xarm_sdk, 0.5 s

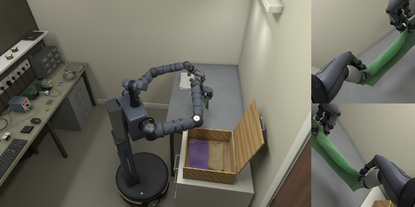R 658 -62 247, 14 -4 -99, 99 -4 14, 3, tips 19 31 124, 21 49 125, 8 50 126, -12 47 122, -28 48 109. L 716 125 248, 14 -4 -99, -84 53 -14, 5, tips 16 -31 126, 21 -52 126, 2 -51 127, -13 -47 121, -28 -49 109. Base. Camera -276 -1251 1517, 27 69 -67, 91 -42 -7
right.set_servo_cartesian([657.7, -61.8, 247.4, 171.9, 2.2, 87.6])
right.set_gripper_position(30)
right.move_thumb(18.6, 31.1, 124.4)
right.move_index(21.0, 48.7, 125.1)
right.move_middle(8.5, 50.3, 125.8)
right.move_ring(-12.5, 47.2, 121.7)
right.move_little(-28.0, 48.5, 109.4)
left.set_servo_cartesian([716.3, 125.4, 248.4, -171.9, 2.2, -122.1])
left.set_gripper_position(46)
left.move_thumb(15.7, -31.4, 125.5)
left.move_index(21.2, -52.2, 126.2)
left.move_middle(2.2, -51.1, 127.3)
left.move_ring(-12.8, -47.5, 121.5)
left.move_little(-27.6, -48.7, 108.8)
base.move(0.0, 0.0, 0.0)

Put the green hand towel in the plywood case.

right.set_servo_cartesian([649.5, -145.7, 266.8, 171.2, 2.1, 92.2])
right.set_gripper_position(0)
right.move_thumb(20.6, 71.4, 104.4)
right.move_index(18.3, 26.1, 113.6)
right.move_middle(4.8, 38.2, 119.0)
right.move_ring(-12.4, 46.7, 121.5)
right.move_little(-27.9, 48.4, 109.4)
left.set_servo_cartesian([692.0, 46.5, 268.8, -171.3, 2.3, -117.6])
left.set_gripper_position(0)
left.move_thumb(21.0, -76.3, 103.3)
left.move_index(18.4, -26.3, 113.3)
left.move_middle(5.3, -35.6, 119.1)
left.move_ring(-12.7, -47.5, 121.3)
left.move_little(-27.6, -48.5, 108.7)
